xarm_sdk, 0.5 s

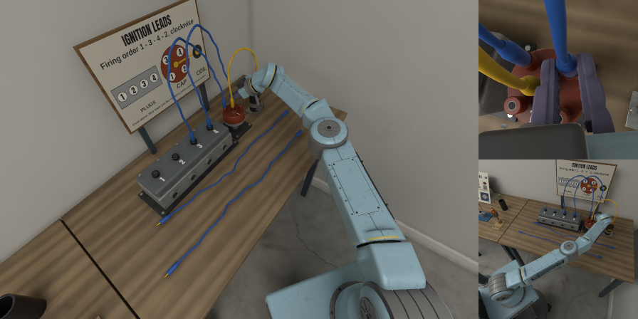R 871 93 153, 45 67 -59, 83 -55 1, 15. Base. Camera 123 258 711, 60 -13 -79, -29 -95 -6
arm.set_servo_cartesian([870.7, 92.8, 153.4, 179.4, -54.2, 56.8])
arm.set_gripper_position(174)
base.move(0.0, 0.0, 0.0)

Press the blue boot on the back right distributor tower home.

arm.set_servo_cartesian([862.3, 83.1, 160.5, 179.4, -54.1, 56.8])
arm.set_gripper_position(351)
base.move(0.1, 0.2, 0.0)
